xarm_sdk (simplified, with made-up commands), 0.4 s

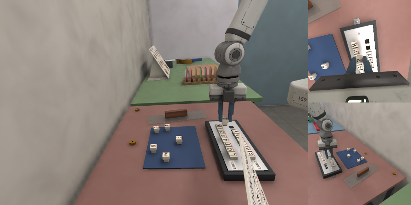R 495 -78 89, 0 0 -100, -86 51 0, 20. Base. Camera 894 394 397, -27 -89 -37, -94 32 -9
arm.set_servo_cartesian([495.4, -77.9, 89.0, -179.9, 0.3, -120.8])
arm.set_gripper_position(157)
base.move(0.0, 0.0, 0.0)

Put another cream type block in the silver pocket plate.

arm.set_servo_cartesian([455.6, -76.6, 66.4, -180.0, -0.3, -114.2])
arm.set_gripper_position(3)
base.move(-0.2, 0.0, 0.0)
